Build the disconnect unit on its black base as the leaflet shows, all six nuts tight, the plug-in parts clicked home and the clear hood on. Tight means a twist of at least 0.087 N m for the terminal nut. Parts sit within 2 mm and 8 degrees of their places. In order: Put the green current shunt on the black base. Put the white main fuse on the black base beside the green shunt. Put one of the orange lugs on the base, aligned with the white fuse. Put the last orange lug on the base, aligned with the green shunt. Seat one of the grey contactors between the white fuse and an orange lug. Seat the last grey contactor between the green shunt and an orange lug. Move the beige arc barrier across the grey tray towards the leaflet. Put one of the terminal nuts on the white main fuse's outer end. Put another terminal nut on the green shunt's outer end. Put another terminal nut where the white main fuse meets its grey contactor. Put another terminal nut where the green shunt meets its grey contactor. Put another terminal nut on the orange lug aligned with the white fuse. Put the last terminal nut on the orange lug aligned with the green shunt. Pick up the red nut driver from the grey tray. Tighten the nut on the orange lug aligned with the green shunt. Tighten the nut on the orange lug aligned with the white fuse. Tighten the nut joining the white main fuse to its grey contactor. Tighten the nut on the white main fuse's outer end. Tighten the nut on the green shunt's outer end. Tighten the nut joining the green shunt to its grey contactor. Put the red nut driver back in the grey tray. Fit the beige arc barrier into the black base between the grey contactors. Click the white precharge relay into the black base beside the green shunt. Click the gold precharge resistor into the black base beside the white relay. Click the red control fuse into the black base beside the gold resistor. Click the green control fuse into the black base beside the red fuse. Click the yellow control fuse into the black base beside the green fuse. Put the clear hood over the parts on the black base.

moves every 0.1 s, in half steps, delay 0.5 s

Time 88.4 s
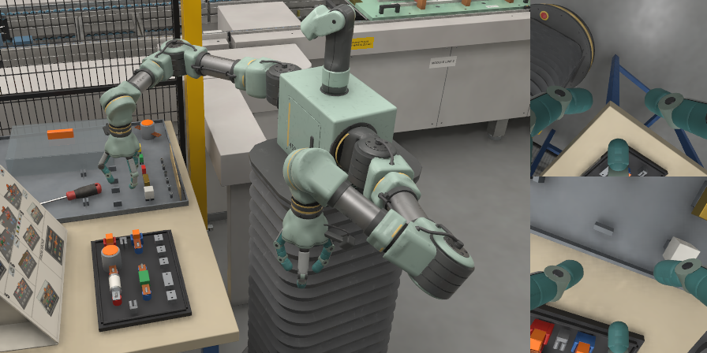C533 R407761646499600500599501512062t500461647i534520647m466519647e445694708 L523715494500600500492500400047t500532646i527484646m473484647e581686466

R501498656500508500500
R499498654500508500500
R501498653500508500500
R501496653502508499500
R501496653502510499500
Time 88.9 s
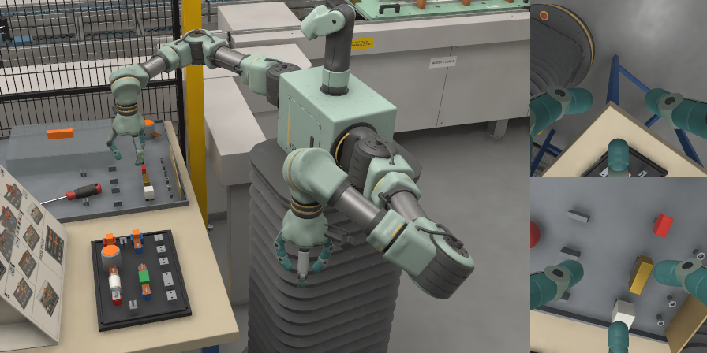C533 R407761676499600500600501506062t500461647i534520647m466519647e461693725 L523715494500600500492500400047t500532646i527484646m473484647e581686466

R501496653502510499500
R501498653500510500500
R500502651501508502500
R501508646501508502500
R501522624501506502500
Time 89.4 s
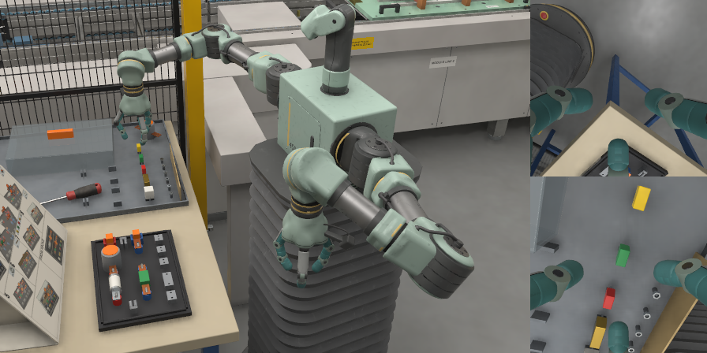C533 R406761707500600499600500501062t500461647i534520647m466519647e472693733 L523715494500600500492500400047t500532646i527484646m473484647e581686466

R501532595
R503528558503504501500
R503516529503502501500
hold
hold
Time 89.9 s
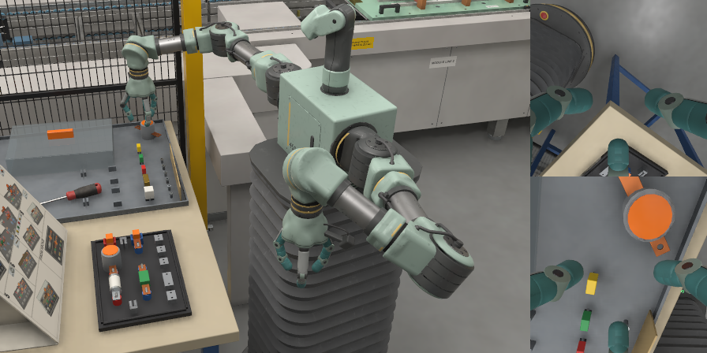C533 R406762736500600499600500494062t500461647i534520647m466519647e475693734 L523715494500600500492500400047t500532646i527484646m473484647e581686466

hold
hold
hold
R502496496
R503496493
